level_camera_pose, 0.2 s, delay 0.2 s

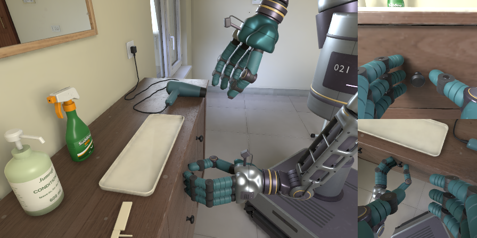R 165 261 718, -44 90 -5, -12 -1 99, 53, tips 0 -42 232, 37 39 235, 0 39 234, -37 39 235. L 32 551 597, -98 4 21, 21 0 98, 52, tips 0 41 232, 37 -42 235, 0 -39 235, -37 -38 235. Camera 645, -2 47 88, 100 4 0
R541565429456590495488499599053t500500500i500500500m500500500r500500500 L508638399402504521521500598052t500500500i500500500m500500500r500500500

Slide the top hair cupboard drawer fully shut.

Rr500499500 L512636399403505522522500598052i500504499
